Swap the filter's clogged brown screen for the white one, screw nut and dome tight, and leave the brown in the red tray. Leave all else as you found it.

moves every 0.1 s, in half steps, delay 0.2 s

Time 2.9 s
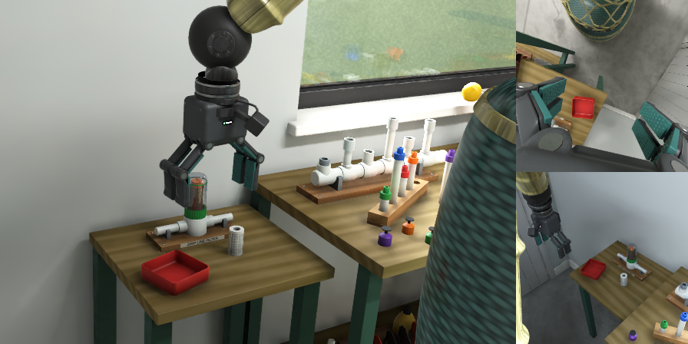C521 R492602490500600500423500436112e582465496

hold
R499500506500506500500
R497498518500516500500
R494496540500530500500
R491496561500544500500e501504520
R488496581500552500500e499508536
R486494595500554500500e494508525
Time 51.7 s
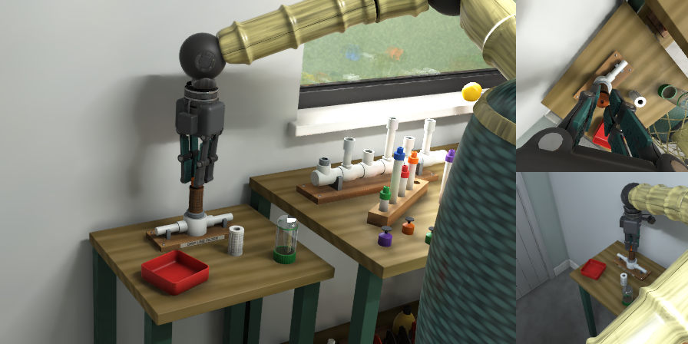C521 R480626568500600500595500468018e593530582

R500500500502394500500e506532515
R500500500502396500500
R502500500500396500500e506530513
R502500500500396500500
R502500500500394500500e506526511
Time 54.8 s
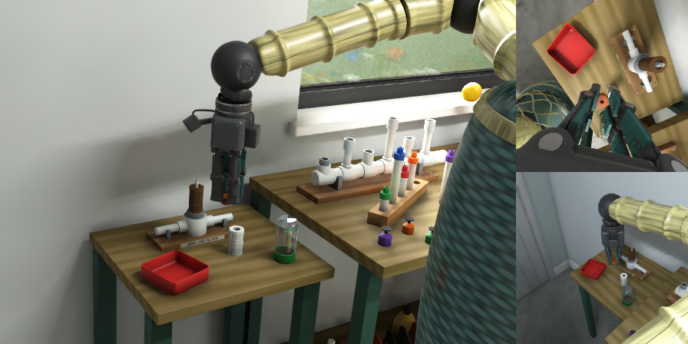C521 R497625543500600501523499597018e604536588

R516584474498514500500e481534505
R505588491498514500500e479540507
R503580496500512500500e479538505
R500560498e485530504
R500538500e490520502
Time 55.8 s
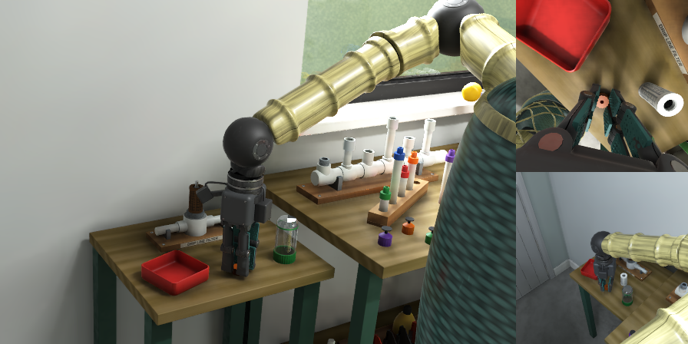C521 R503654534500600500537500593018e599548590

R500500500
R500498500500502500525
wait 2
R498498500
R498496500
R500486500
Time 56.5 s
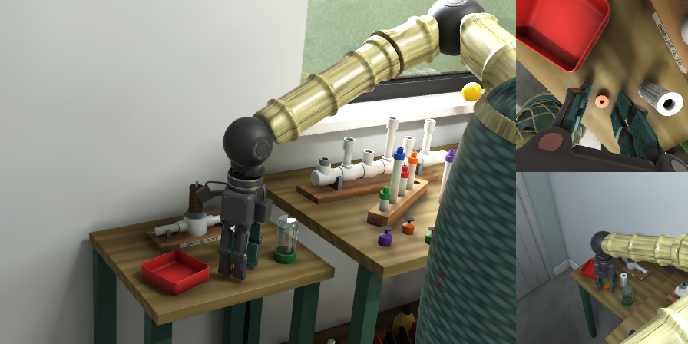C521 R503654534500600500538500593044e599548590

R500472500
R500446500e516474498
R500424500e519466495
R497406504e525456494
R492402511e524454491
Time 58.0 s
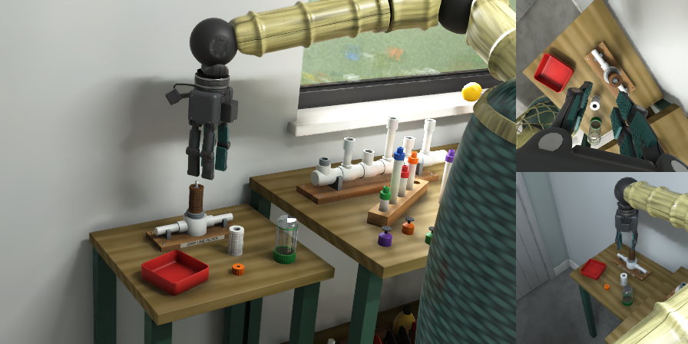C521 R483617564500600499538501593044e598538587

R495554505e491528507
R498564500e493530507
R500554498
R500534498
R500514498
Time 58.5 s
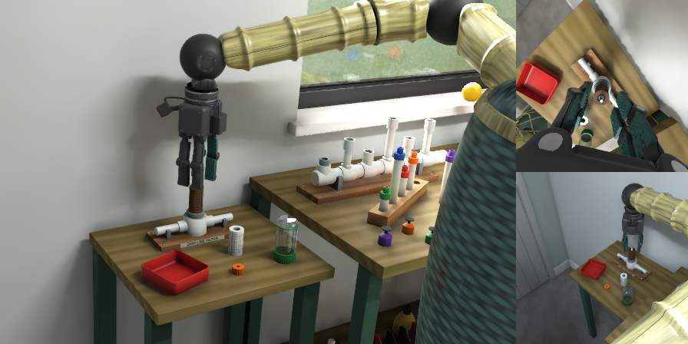C521 R480628568500600500538500593044e596543588

hold
R500500500
R500498500500500500477
hold
hold
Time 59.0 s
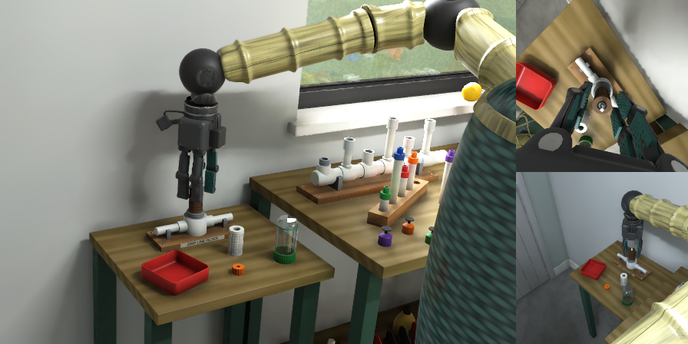C521 R480633568500600500538500593044e595545588

hold
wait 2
R500494500
R500486500
R500474500
R500462500
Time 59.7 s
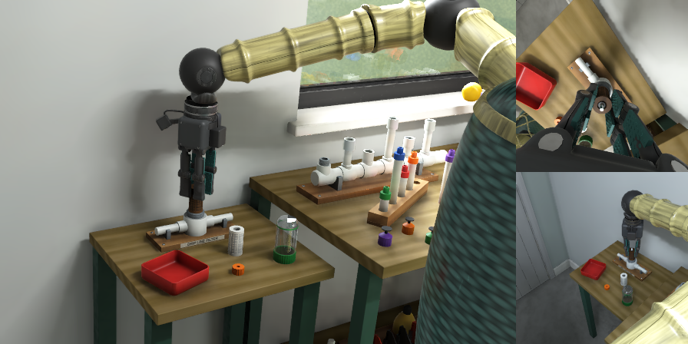C521 R480632568500600500538500593025e595545588

R500450500e507482497
R500436498e509476495
R500434498e509476495
R500438498e507474493
R500452500
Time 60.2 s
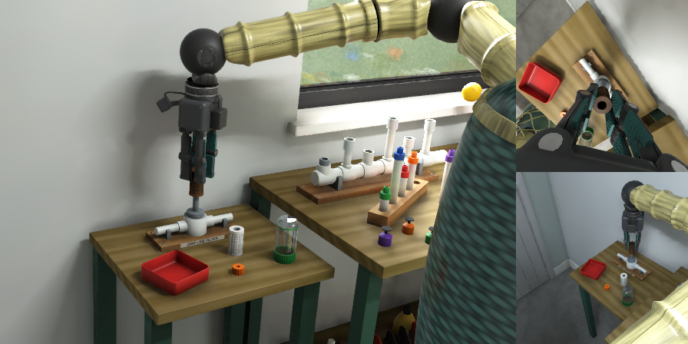C521 R480620568500600500538500593025e597540587

R502470500
R500496500
R500504500
hold
hold
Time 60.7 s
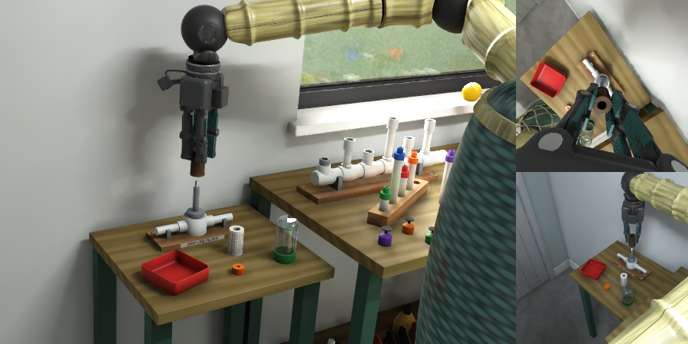C521 R480614568500600500538500593025e597537586

R500488498
R500478498
R499472490
R498476475
R493488448e487490492
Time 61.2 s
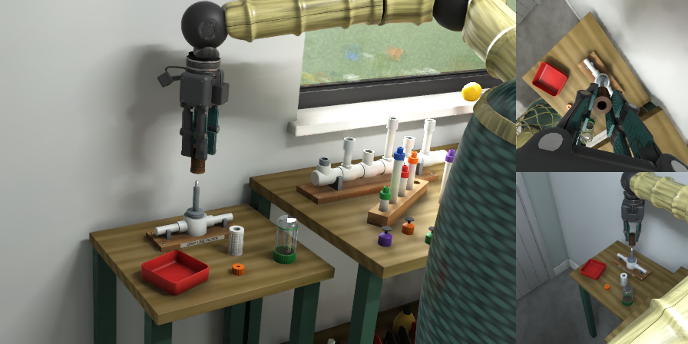C521 R480610567500600500538500593025e598534585

R491502426e477490489
R491514410e470492485
R490518404e466496485
R490524402e460498482
R490530404e458498482
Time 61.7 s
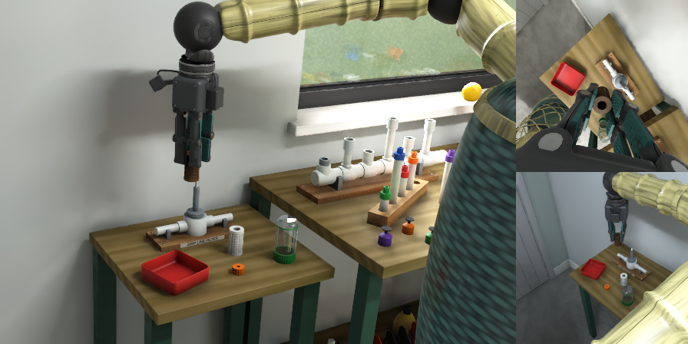C521 R478611548500600500538500593025e591532582

R491542410e456504481
R492552420e456512483
R494564443e461524490
R497566463e470528496
R498554484e484526502
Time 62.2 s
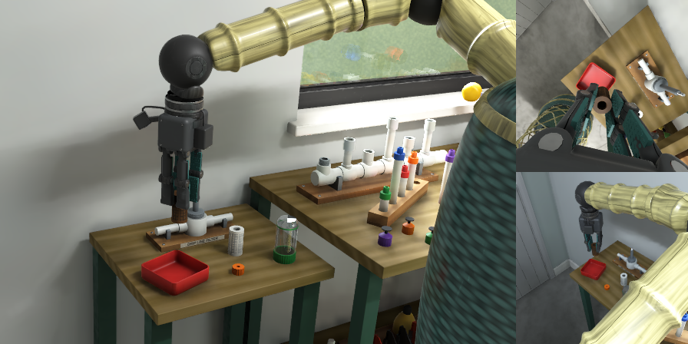C521 R476623526500600500538499593025e580534577

R499536494
hold
R500502500
hold
hold
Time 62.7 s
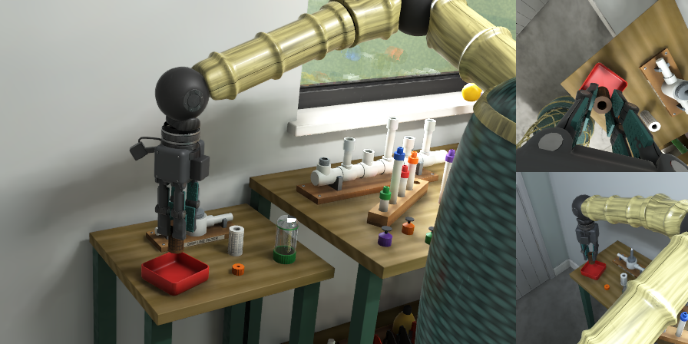C521 R475632524500600500538500593025e577538578

R500510500
R500524500
R500544500
R500556498e487532504
R502552498e489532504
R500538500e493520503
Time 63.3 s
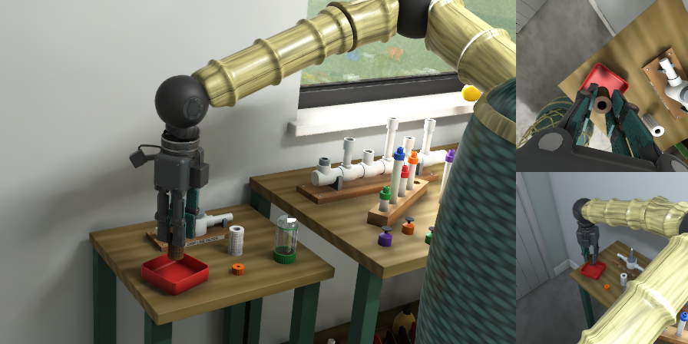C521 R475638524500600500538500593025e575542578

R500524500e494512501
R500518500e496510501
hold
hold
R500504500
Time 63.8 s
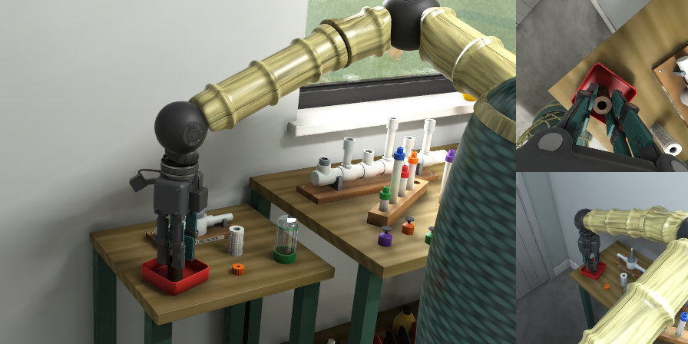C521 R475646523500600500538500593025e574545578

R500502500500500500516
hold
hold
hold
R500496500
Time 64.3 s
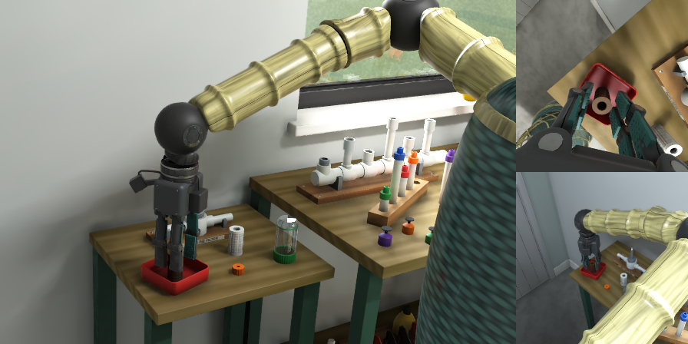C521 R475647524500600500538500593041e574545578

R500486500
R500472500500498500506
R500454500
R502444500500500500500e516474500
R510452512e527480508
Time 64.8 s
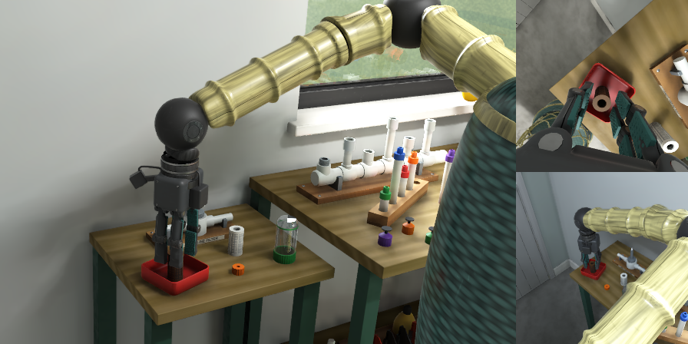C521 R475642524500600500537500593045e575542578

R524470528e536488515
R543488549e555496526
R557500567e572502535
R565510578e583508539
R567516581e582508534
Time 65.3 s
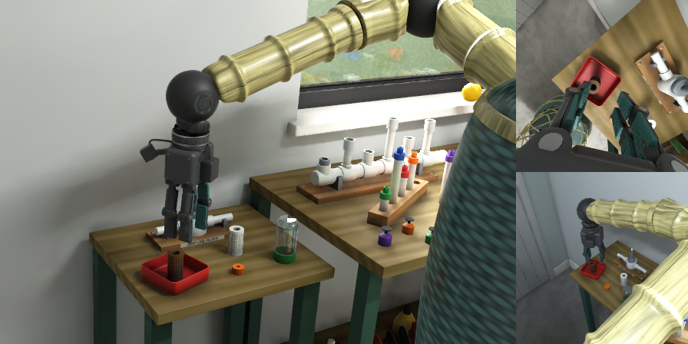C521 R482634531500600500537500593047e587539583

R564516576e578510530
R557512567e571508525
R541508549e550510517
R526506530
R510504514
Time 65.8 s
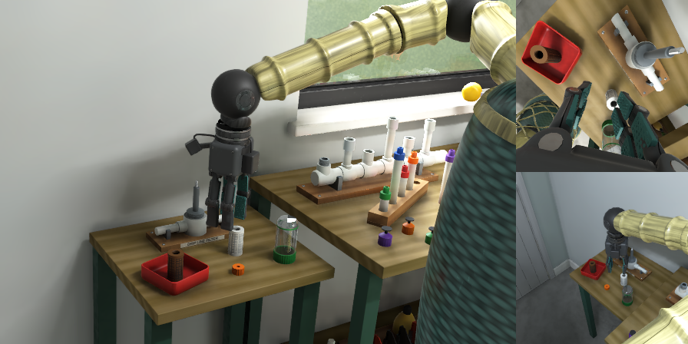C521 R499637551499600500537501593047e607541591

hold
hold
hold
R502508498
R503520496
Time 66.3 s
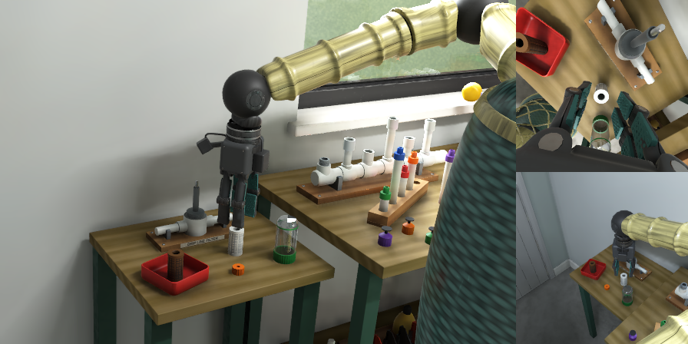C521 R501638554500600500537500593047e609542591

R501532496
R500536498
R500530500
R500522500e495516503
hold
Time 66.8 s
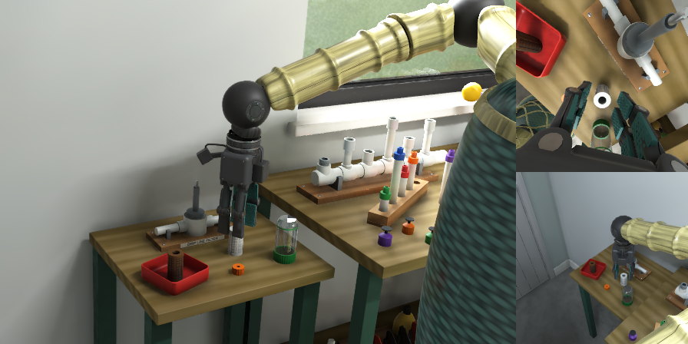C521 R501645553500600500537500593047e607544592

hold
hold
R500500500500500500473
hold
hold
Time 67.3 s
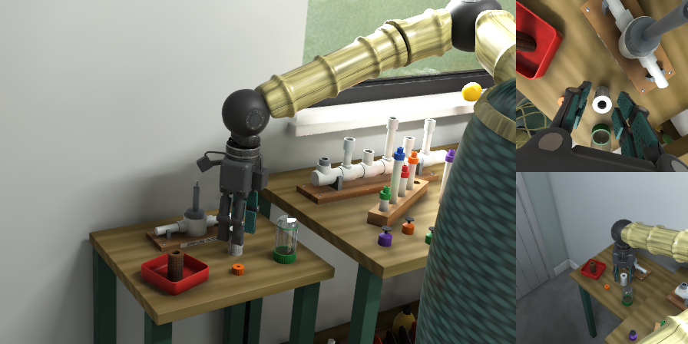C521 R501647553500600500537500593046e607546592

hold
hold
hold
R500488498
R500472498
R500444500e513476496
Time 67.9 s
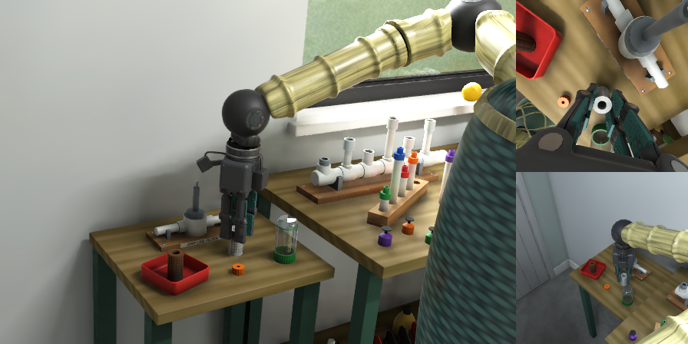C521 R501646553500600500537500593025e607545592

R498422500e515464492
R500406500e518454488
R500396498e520454489
R500394500e518454487
R498396502e516456486
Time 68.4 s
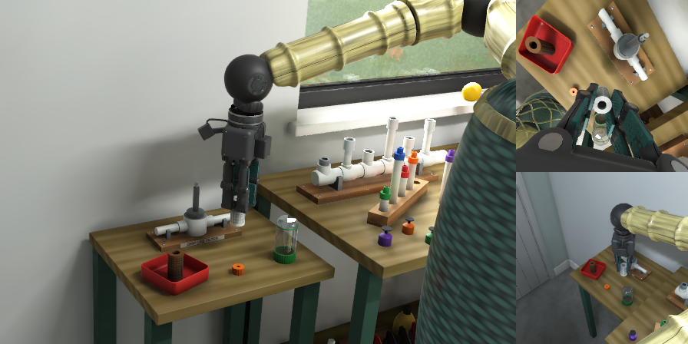C521 R501625553499600500537500593025e612536590

R487398506e508460485
R478410515e494466483
R457442528e476482486
R442476540e459502492
R428512548e442518494
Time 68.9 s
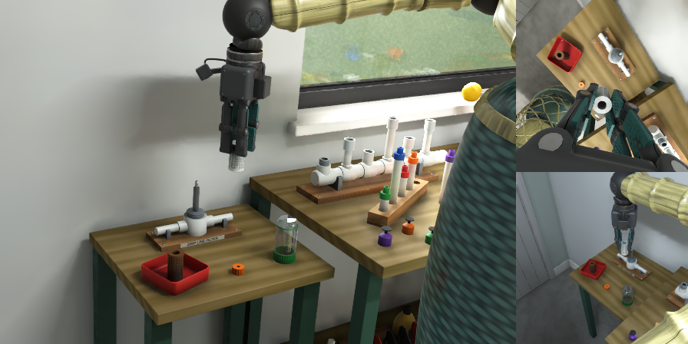C521 R496601557500600500537500593025e612526586

R428536550e438528495
R442548538e450532499
R462550525e465528501
R484544514e483522504
R495534505e493518505
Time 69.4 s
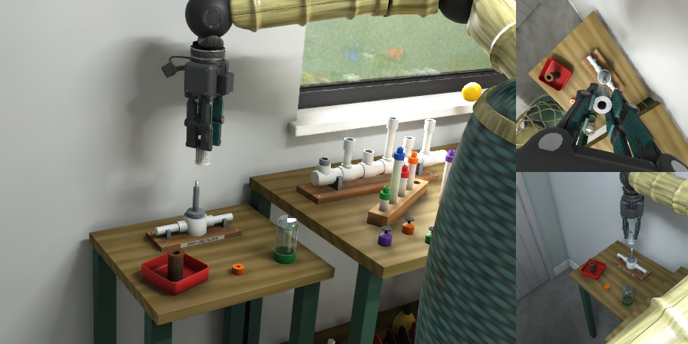C521 R481609567500600499537500593025e598533585

R500518500
R500506498
hold
hold
R500512500
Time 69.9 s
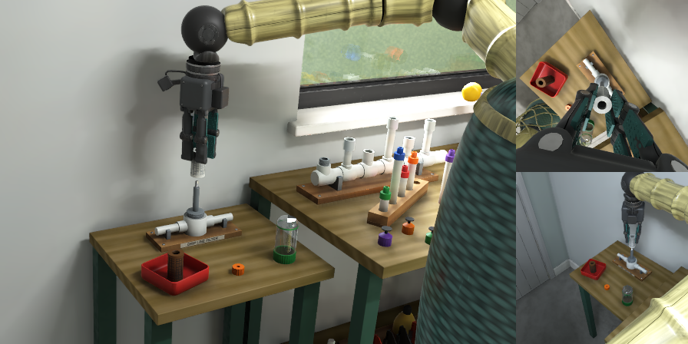C521 R480613568500600500537500593025e597535586

R500524500
R498532500
R498530500
R500524498
R502522498
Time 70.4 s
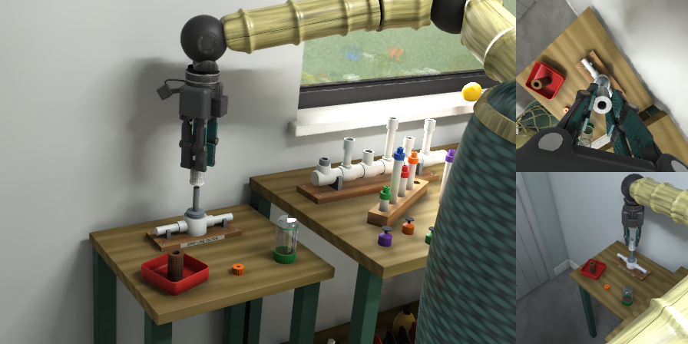C521 R480619568500600500537500593025e596537586

R500528500e499518506
R500544500
R500552500
R500550500
R500544500
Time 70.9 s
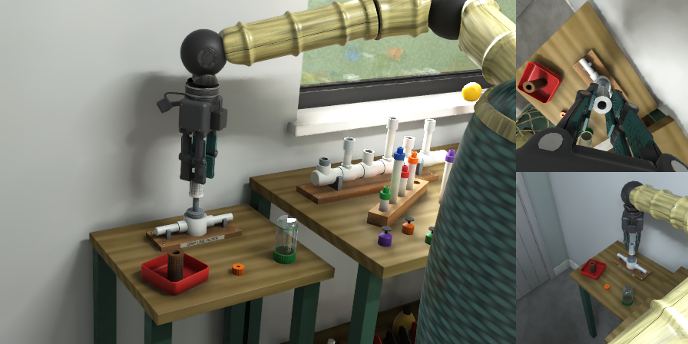C521 R480626568500600500537500593025e596541587

R500538500
R500532500e497522506
R500526500e497516504
Re500508502
R502518500
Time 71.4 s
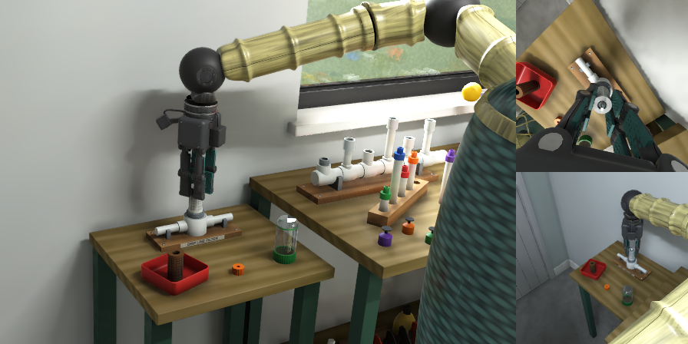C521 R480633568500600500537500593025e594544588

hold
hold
R502510500
R502502500500500500515
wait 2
R500498500
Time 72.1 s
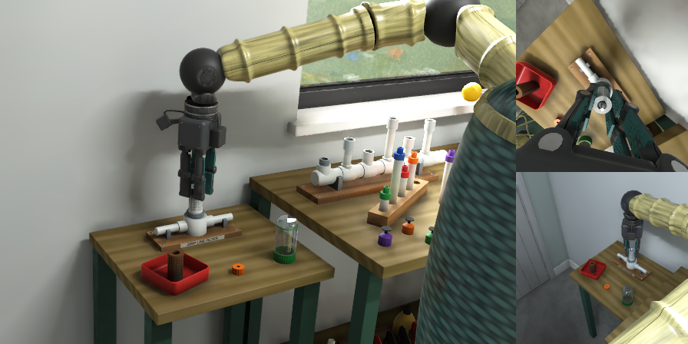C521 R480633568499600501537500593028e595543588

R498494500
R498486500
R500474500
R500452500e507484497
R500436500e509476495
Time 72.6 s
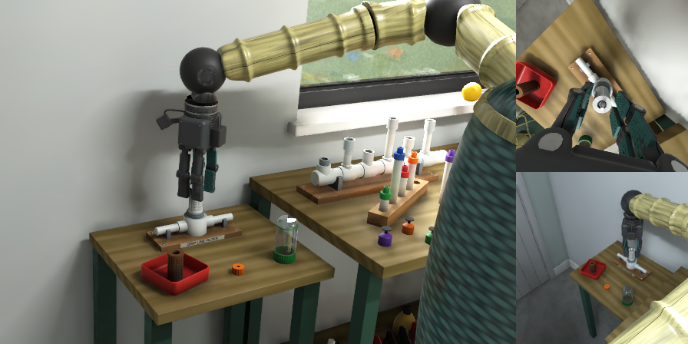C521 R480631568499600500537500593040e595542587

R503440494e509474495
R508452485e511476496
R523468465e517476496
R541480443e526478500
R552486425e530476500
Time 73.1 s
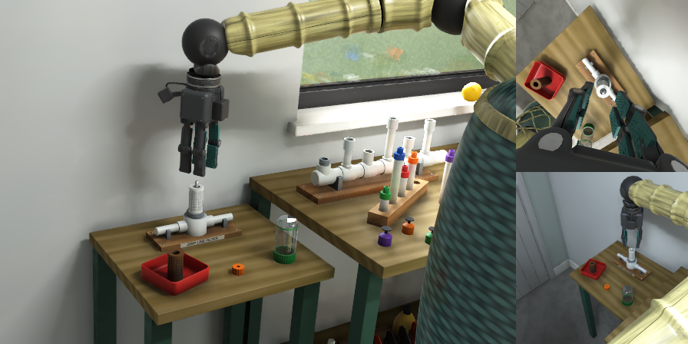C521 R481617566499600501537500593040e599535586

R557494417e530478500
R557504415e524482500
R557514415e518486499
R552538425e508498501
R542562437e497514506
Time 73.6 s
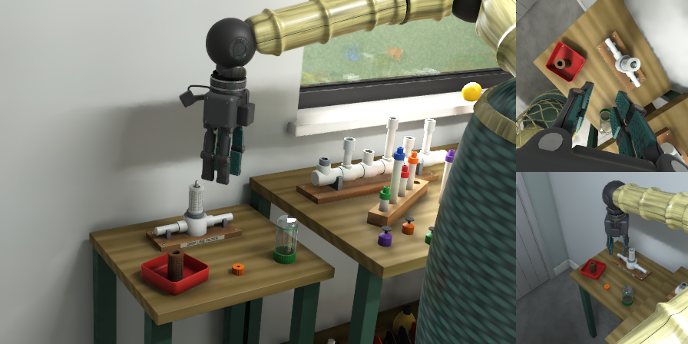C521 R494615548499600501537499593040e605530586

R526584461e485532508
R513596482e480542511
R503596494e476546511
R500584498e476542509
R500560498e485532506
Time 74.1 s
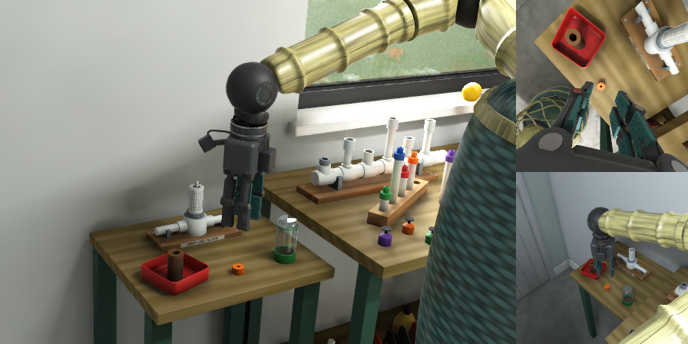C521 R503635534500600501537500593040e602537588

R502536500
R500516500500500500500
hold
hold
hold
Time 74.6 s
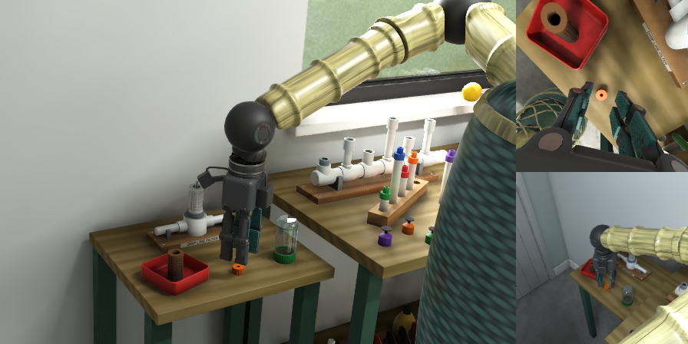C521 R503647534500600500537500593040e600542589

R500506500
R500516500
R500526500
R500530500
R500526500
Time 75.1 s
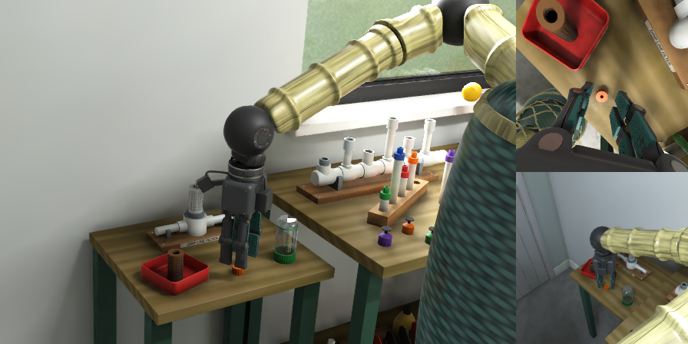C521 R503650534500600500537500593040e599543589

R498518500e495516503
R500508500
hold
R500500498
R500500498500500500472
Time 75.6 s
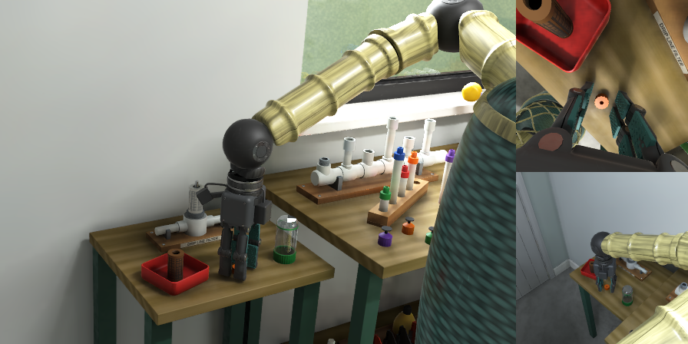C521 R503654534500600500537500593040e598546589

hold
hold
hold
hold
hold
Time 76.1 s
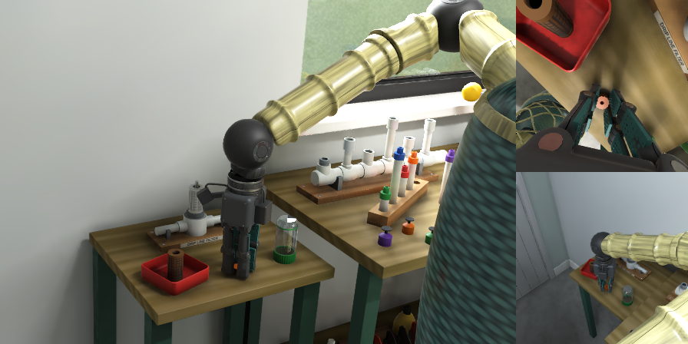C521 R503655534500600500537500593018e598546589

R498488500
R498474500500496500500
R500450500500494500500
R500428498500492500500e523466497
R500410498500490500500e525462496
R500404500500488498500e524456491
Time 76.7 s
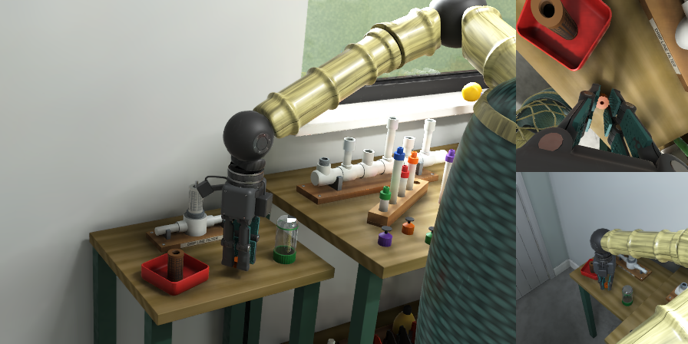C521 R503647534499600500535500594018e601541589

R497400506500488498500e524454489
R492400511500488500500e524462491
R480412529500490500500e517474494
R467428548500490500500
R452454566500490498500
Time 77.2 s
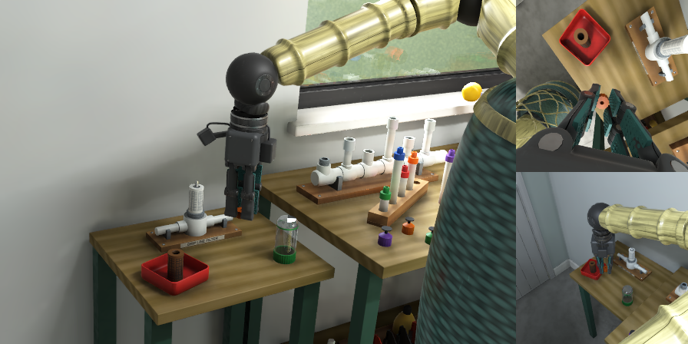C521 R502621536499600500524500597018e607530587

R446476577500488500500e482510499
R444496581500488500500e475524502
R443508583502490500500e473530504
R446516579502490502500
R452522568502490502500
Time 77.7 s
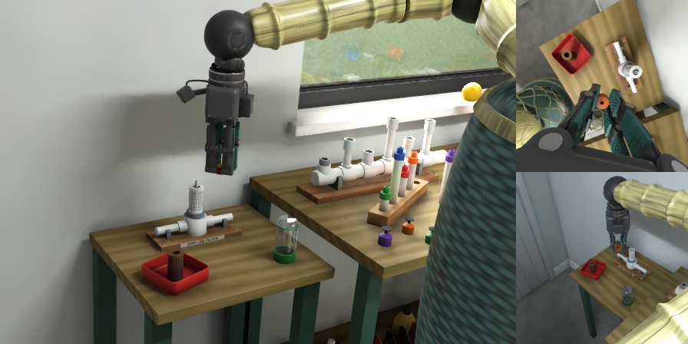C521 R489613555501600499514501599018e602534587

R467530546502490500500
R482534526502490500500
R493534509502492500500
R498528502e497520506
R500516498e499512504
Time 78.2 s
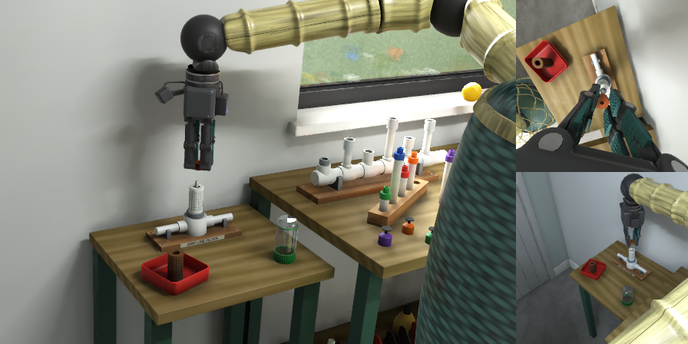C521 R480619568500600500505500600018e596539587

R500506500500498502500
hold
R500500498500500500500
R500502498
R500504498
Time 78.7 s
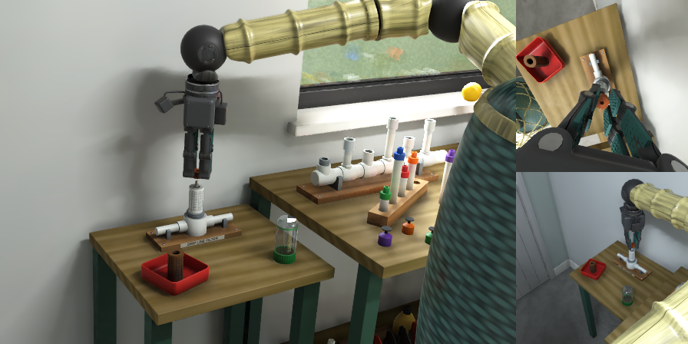C521 R480622568499600500503500600018e597541588

R500508500
R500512500
R500514500
R500512498
R500512500
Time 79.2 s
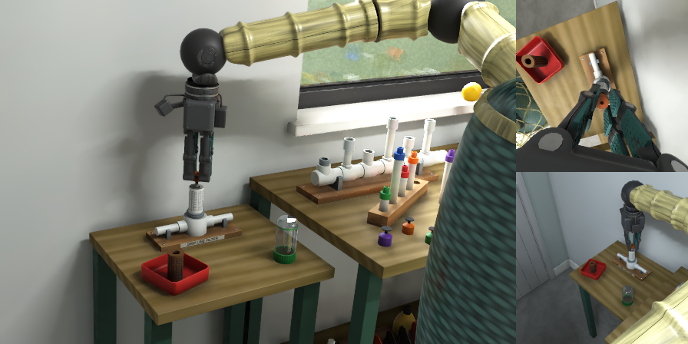C521 R480624568500600500504500600018e596542588

R500512500
R500512500
hold
hold
R500508498500526500500e498502500
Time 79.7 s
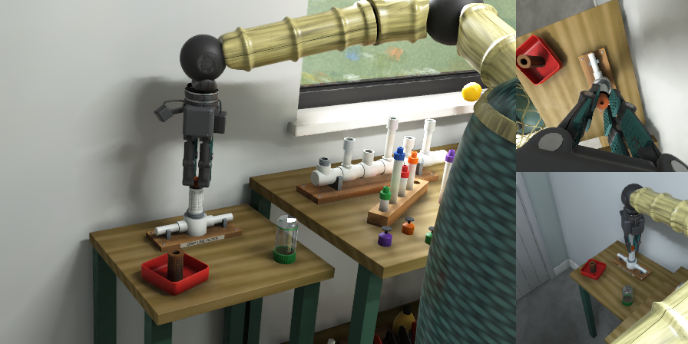C521 R480627568499600500504500600018e596543588

R500508498500556500500e496496497
R500508498500582500500e495486493
R500508498500596500500e493478491
R500508498498604500500e492476489
R500508498498606500500e492472487
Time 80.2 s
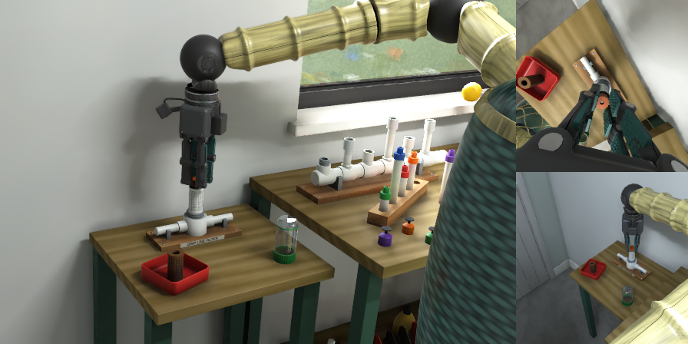C521 R480627568499600500547500588018e595539587

R500508498498608500500e492474487
R500508498498608500500e492474487
R500508498498610500500e490476486
R500508498498610500500e488472484
R500508498498610500500e489466480
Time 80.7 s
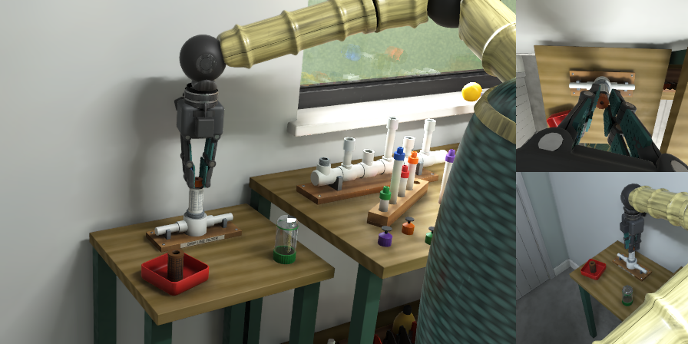C521 R480627568500600500599500511018e593532583

R499508496500610500500e487466478
R499508496500612500500e485468478
R499508496498612500500e485466476
R498508498498610500500e484464473
R498508498498610500500e482462469
